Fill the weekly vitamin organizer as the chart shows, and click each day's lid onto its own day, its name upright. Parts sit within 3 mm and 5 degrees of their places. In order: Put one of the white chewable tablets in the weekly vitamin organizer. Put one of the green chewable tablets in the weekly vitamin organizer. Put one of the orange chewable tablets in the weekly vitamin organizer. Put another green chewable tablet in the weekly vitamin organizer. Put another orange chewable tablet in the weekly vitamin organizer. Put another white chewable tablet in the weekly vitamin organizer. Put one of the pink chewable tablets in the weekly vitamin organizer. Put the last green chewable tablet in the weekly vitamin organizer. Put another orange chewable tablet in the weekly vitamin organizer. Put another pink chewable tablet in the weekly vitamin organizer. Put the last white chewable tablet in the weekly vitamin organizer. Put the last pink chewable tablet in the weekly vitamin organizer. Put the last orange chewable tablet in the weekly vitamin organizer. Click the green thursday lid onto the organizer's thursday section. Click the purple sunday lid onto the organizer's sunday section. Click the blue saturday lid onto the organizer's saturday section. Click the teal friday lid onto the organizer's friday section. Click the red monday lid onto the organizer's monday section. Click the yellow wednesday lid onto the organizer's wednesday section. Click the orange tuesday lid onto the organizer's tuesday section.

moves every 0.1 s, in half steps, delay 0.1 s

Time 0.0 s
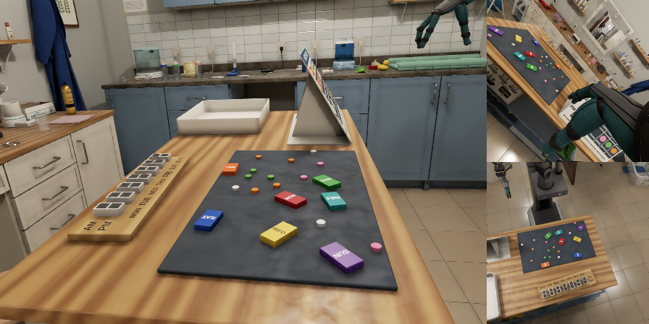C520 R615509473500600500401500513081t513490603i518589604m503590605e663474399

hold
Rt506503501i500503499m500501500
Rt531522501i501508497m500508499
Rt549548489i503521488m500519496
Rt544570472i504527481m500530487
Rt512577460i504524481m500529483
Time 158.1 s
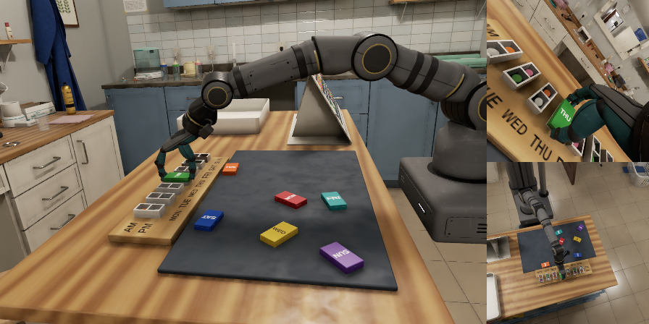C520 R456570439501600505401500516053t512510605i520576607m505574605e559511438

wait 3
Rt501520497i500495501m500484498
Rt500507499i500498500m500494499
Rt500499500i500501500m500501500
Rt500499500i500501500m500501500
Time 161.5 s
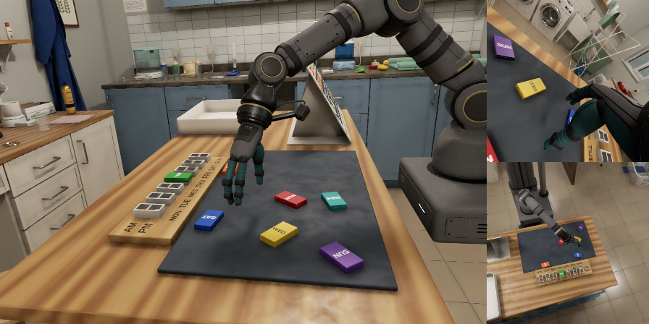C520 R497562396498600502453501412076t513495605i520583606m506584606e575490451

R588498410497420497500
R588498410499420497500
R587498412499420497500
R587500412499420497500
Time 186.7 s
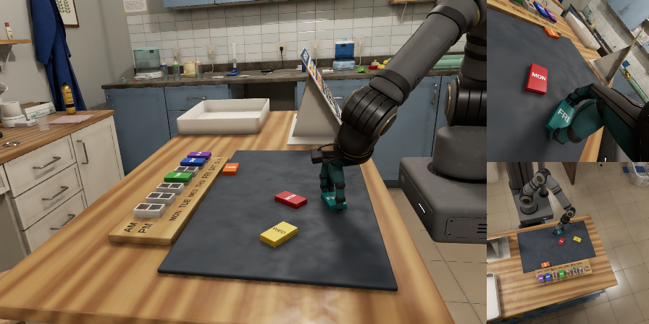C520 R537574409500600500490500599052t513508605i520573605m506573605e601483411

hold
hold
hold
R498478504
R492454507500498500500
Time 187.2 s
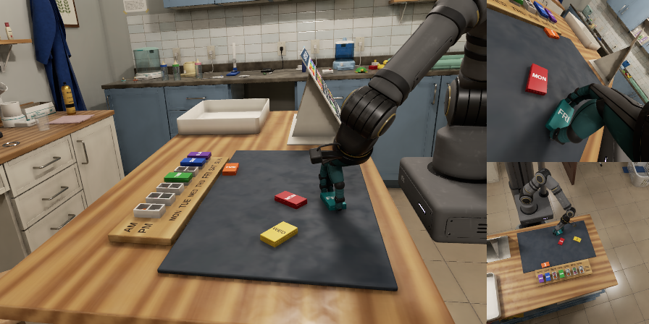C520 R537574409500600500490500599052t513508604i520573605m506573605e601483411

R463434523500486500500
R429430540500470500500
R393446561500452500500t503528495m499486498
R367466573500440500500
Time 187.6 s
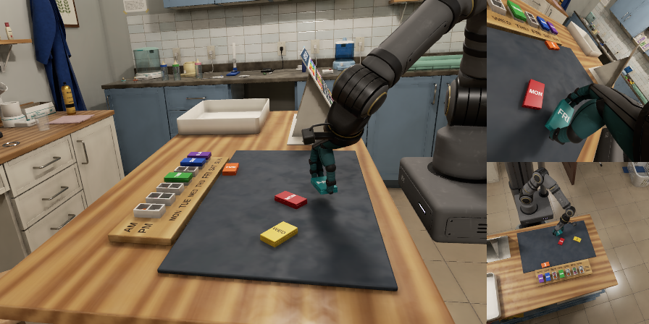C520 R531565412500600500482500598052t513508604i520573605m506573605e601481415

R354484582499432502500
R347494588501426503500
R344496589501424503500
R342498590501424503500
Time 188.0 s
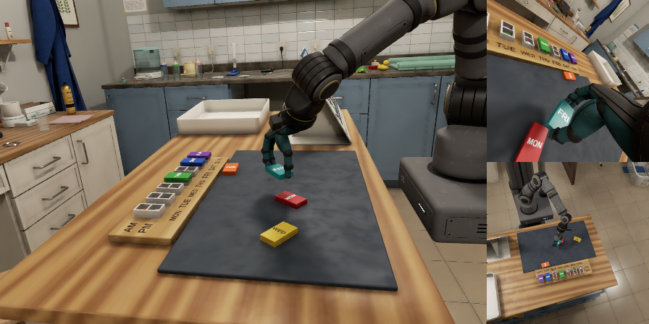C520 R509562424501600499449501586052t514508605i520573605m505573605e595482418

R343498588501424503500
R342500590501424503500
R342500590498424504500
R344500589498424504500
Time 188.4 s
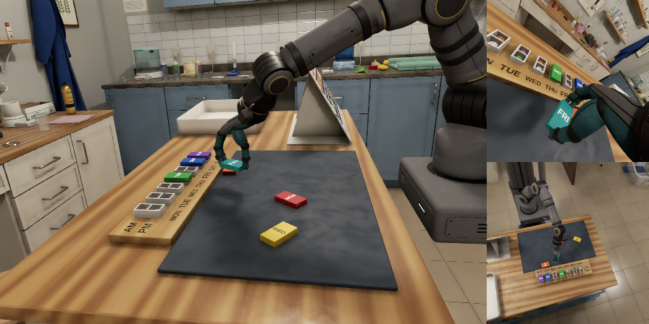C520 R485562436502600500420501559052t514508605i520573605m505573605e583487424

R356504583498430504500
R373510576498438504500
R404520559497456505500
R437528541
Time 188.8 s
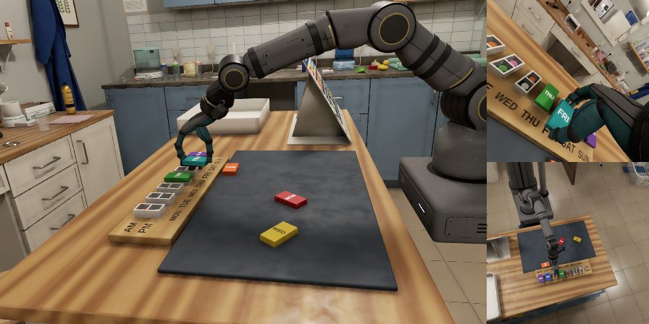C520 R464563448502600501404502527052t514508605i520573605m505573605e567498439

R467526524
hold
R494508504
hold
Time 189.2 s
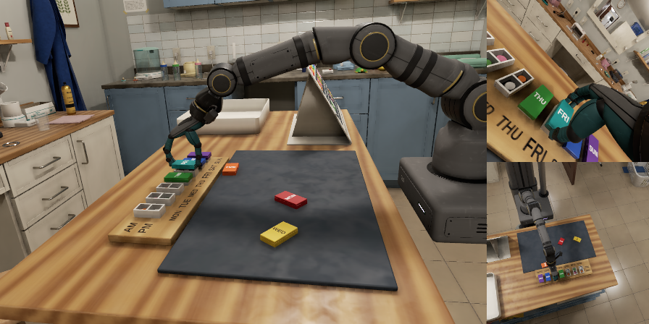C520 R458567452500600500402500520052t514508605i520573605m505573605e562506445

hold
Rt501529494
hold
hold
hold
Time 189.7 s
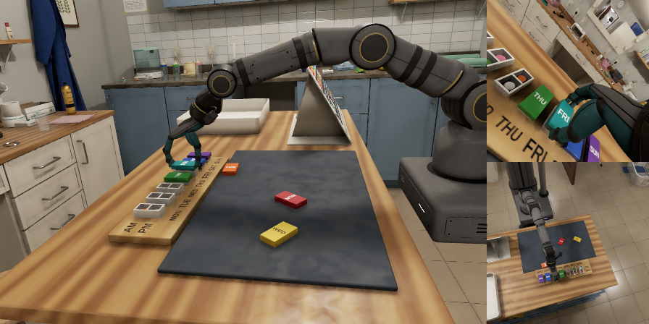C520 R458567452500600500402500520052t513508605i520573605m505573605e561507445

R500498500
hold
hold
hold
R502498501
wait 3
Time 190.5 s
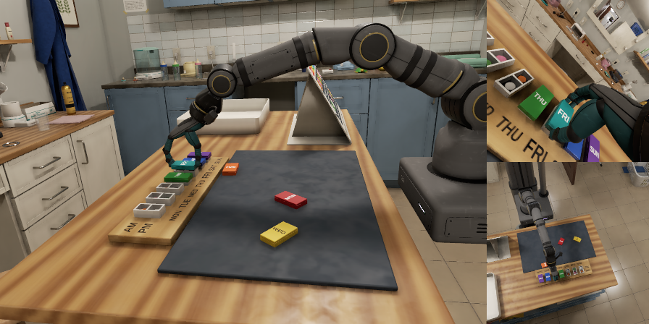C520 R458567452500600500402500520052t513508605i520573605m505573605e561507445

R502502501501498498500
R504504502
R504508502503496499500
R504510502
R501510503
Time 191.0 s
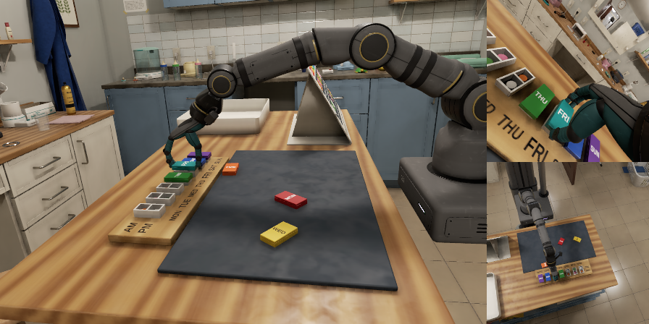C520 R458568452500600501402500519052t513508605i520573605m505573605e561506445

R499512502500500500500
R499514502
R500514500
R502514501
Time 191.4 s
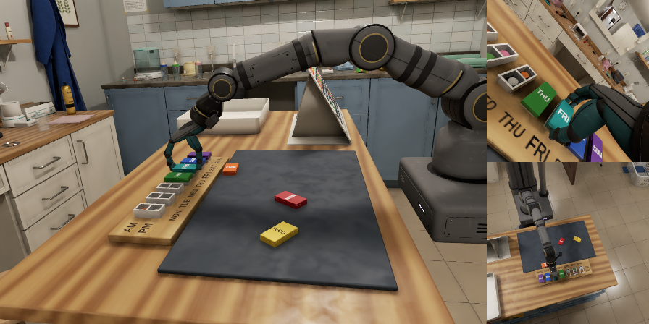C520 R458570452500600501402500518052t513508605i520573605m505573605e561507445

R502516501
R502516501
hold
R502506501
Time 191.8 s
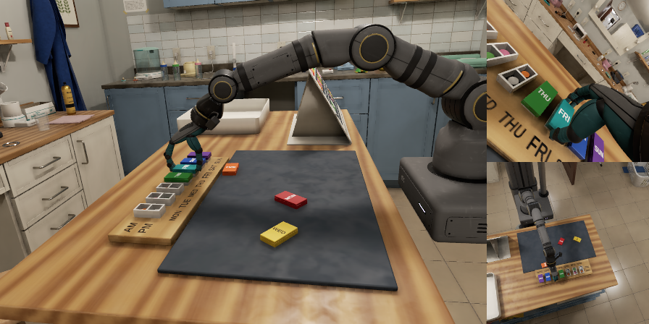C520 R458570452500600501402499518052t513508605i520573605m505573605e561507445

R502496501
R502494501
hold
hold
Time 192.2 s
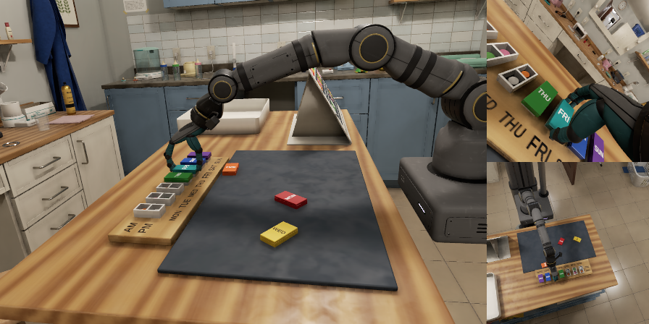C520 R458570452500600501402500518052t513508605i520573605m505573605e561507445

hold
Rt500521497i499488500m500489499
Rt500507500i500496500m500496500
Rt500499500i500501500m500501500
Rt500499500i500501500m500501500
Rt500498500i500502500m500502500
Rt500498500i500502500m500502500
Rt500493500i500505500m500505500
hold
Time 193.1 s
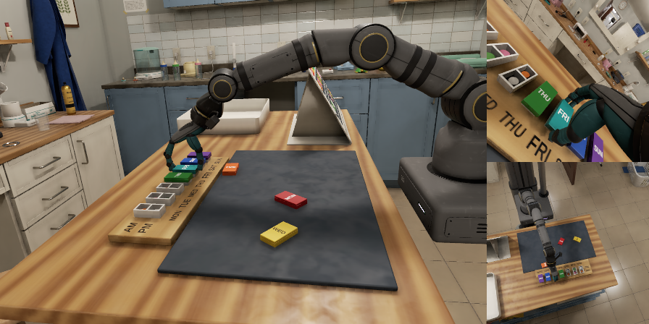C520 R458570452500600501402500518058t513506605i520576605m505576606e561507445

Rt500496500i500502500m500502500
Ri500498500m500499500
Rt500501500i500497500m500497500
hold
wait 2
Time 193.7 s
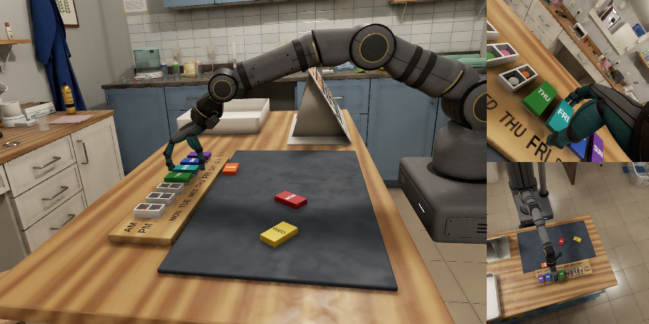C520 R458570452500600501402500518064t513501605i520577605m505577606e561507445

R505478498t500497500i500504500m500504499
R518458489500504500500t500494500i500506500m500507499
R552452464500514500500
R590460438500528500500i500503500
R624474418500540500500m500501500
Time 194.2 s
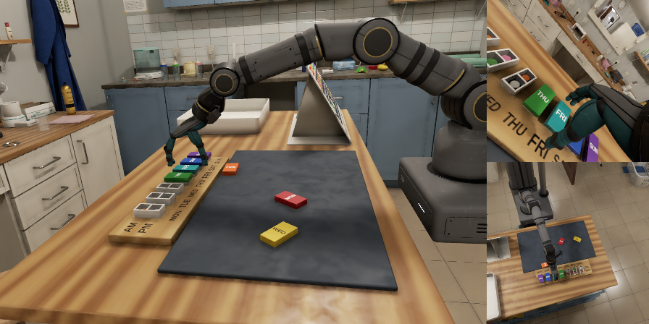C520 R461565450500600501402500520074t513496605i520583605m505583605e564503443

R644484408497548501500
R655492404497552501500
R658496401498554499500
R659498399498554499500
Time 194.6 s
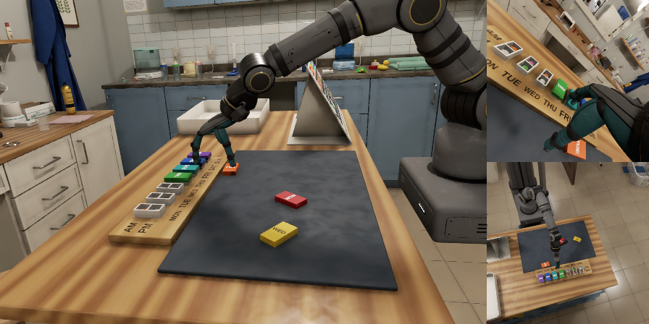C520 R480562437500600500409500541076t513495605i520584605m505584605e579488430

R656500400501554498500
R647510407501550498500
R628522418501544498500
R594536440501530498500
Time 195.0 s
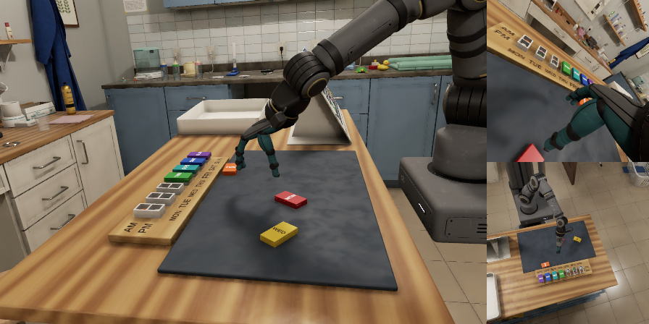C520 R504563421500600499423500564076t513495605i520584605m505584605e595481421

R561542462501518498500
R533536480
R515522491500504500500
hold
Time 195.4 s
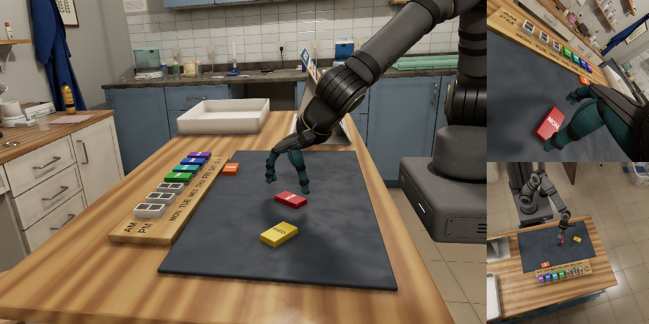C520 R516568413500600500433500574076t513495605i520584605m505584605e599481418

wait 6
R498500504
hold
hold
hold
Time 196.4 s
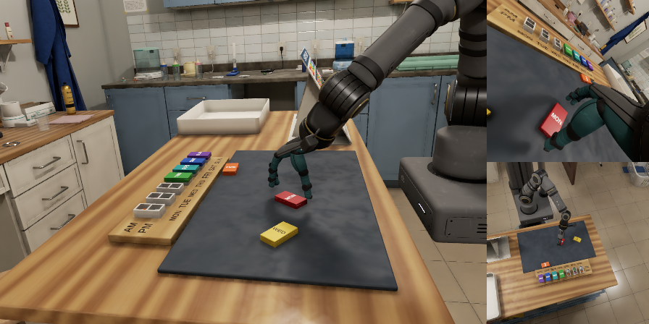C520 R517569413500600500433500574076t513495605i520584605m505584605e599481418

R497510501t500502500i500498500m500497500
R497522501t500505500i500495500m500494500
R497528501
R497526501t500504500i500496500m500495501
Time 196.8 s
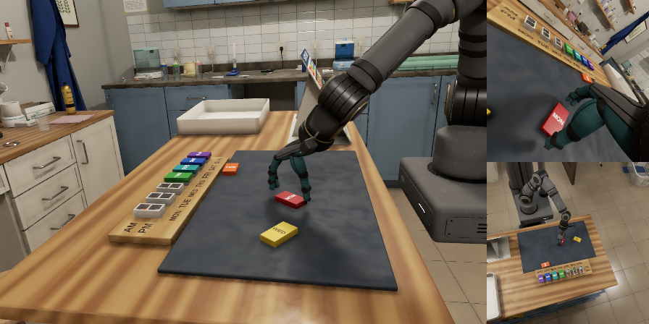C520 R516571413500600500433500574070t513498605i520580606m505580605e599481417

Rt500504500i500496500m500495501
R499510502t500504500i500496500m500495500
R499504502500500500500t500504500i500496500m500495500
Rt500504500i500496500m500495500
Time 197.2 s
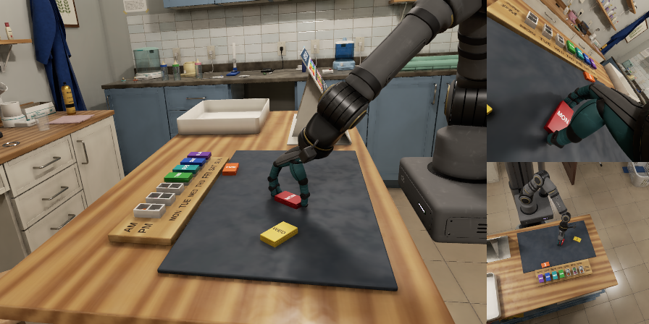C520 R516574413500600500433500574060t513503605i520575605m505574605e597483415

Rt500504500i500496500m500495500
Rt500499500i500496500m500500499
Ri500496500m500501500
Rt500506500i500498500m500497499
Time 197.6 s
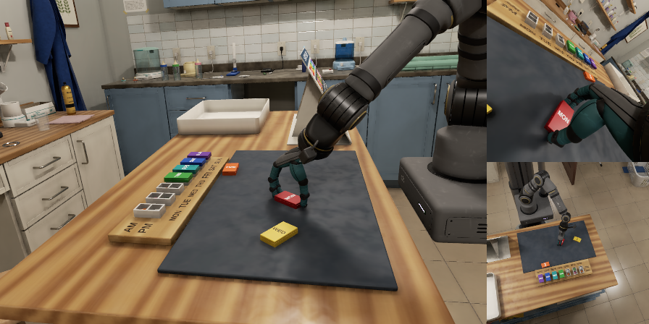C520 R516574413500600500433500574057t513503605i520571605m505572605e597483415

Rt501518499i500494500m500491499
Rt502529496i499489499m500486497
Rt502529496i499487499m500486497
Rt501529495i499486498m500485497
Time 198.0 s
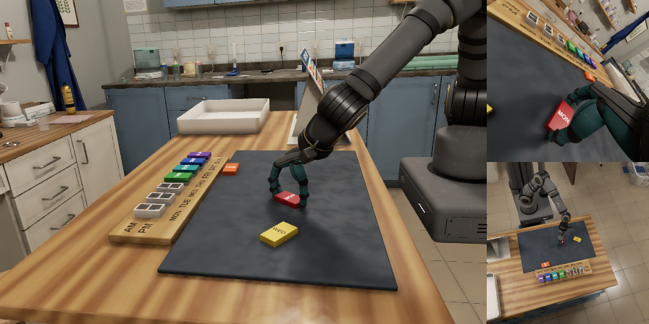C520 R516574413500600500433500574053t513506605i520571605m505571605e597483415

Ri499485498m500484497
hold
hold
R499482502
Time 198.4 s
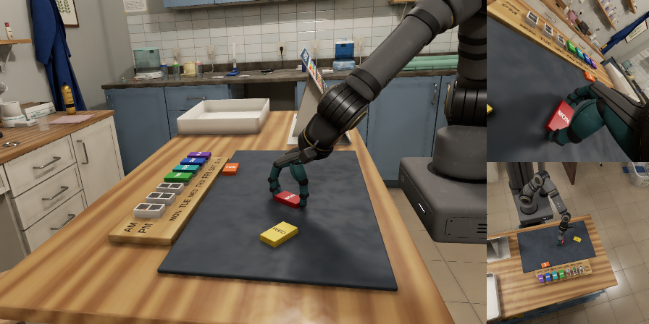C520 R516574413500600500433500574052t513506605i520570605m506570605e597483415

R499466502
R499446502
R501436503
R501438503
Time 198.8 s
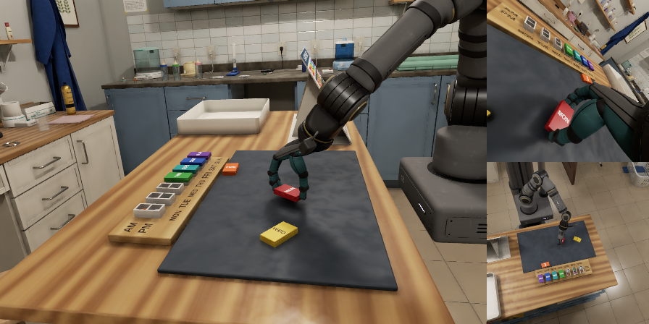C520 R516569413500600500433500574052t513506605i520570605m506570605e598481417

R501448503
R499466502
hold
R499492502t503529495m499485497
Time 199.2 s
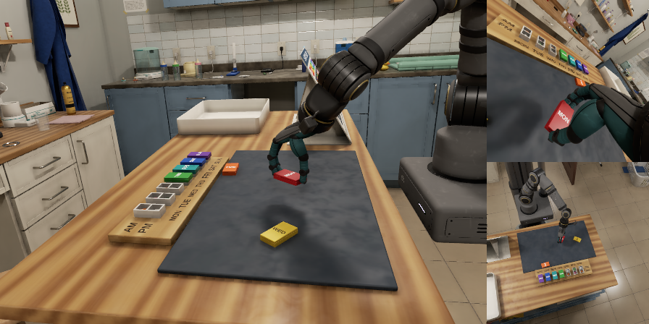C520 R516562413500600500433500574052t513506605i520570605m506570605e601479421

hold
hold
hold
hold
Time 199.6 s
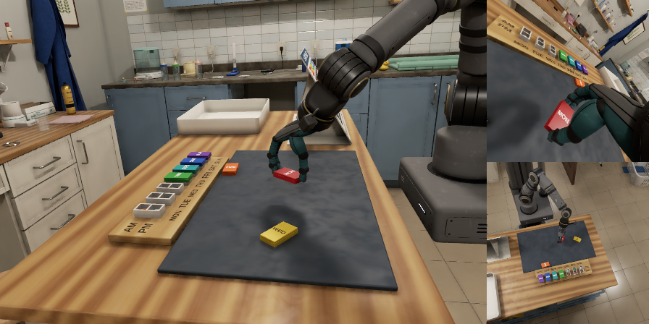C520 R516561413500600500433500574052t514506605i520570605m505570605e601479421

B500506500
B500518500
B500531500
B500543500
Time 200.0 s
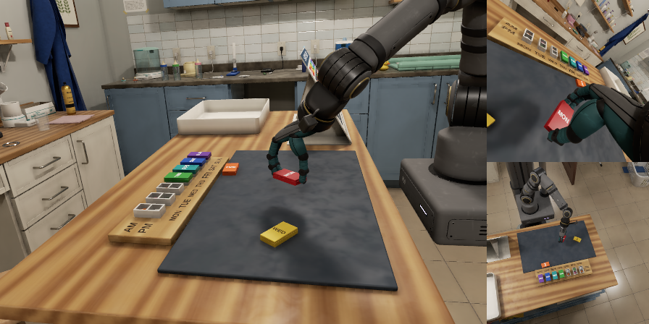C520 R515561409500600500433500574052t514506605i520570605m505570605e601479418

B500552500
B500560500
B500565500
B500567500
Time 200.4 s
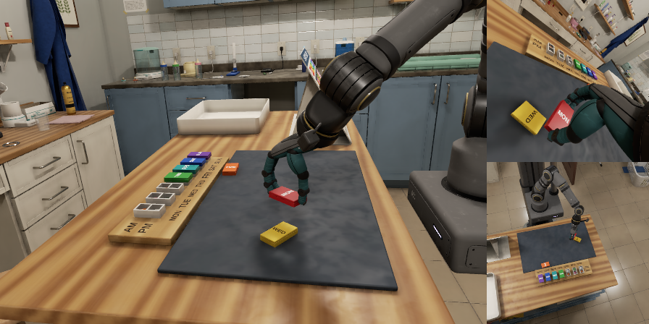C520 R512561386500600500433500574052t514506605i520570605m505570605e597479398

B500566500
Rt500529495i499486499 B500563500
B500557500
B500548500
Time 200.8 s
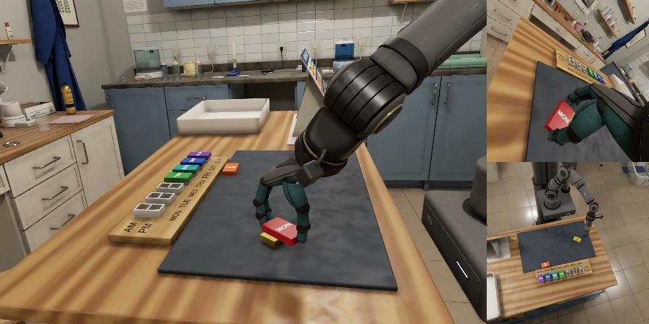C520 R508561359500600500433500574052t514506605i520570605m505570605e593479371

B500538500
B500526500
B500512500
hold
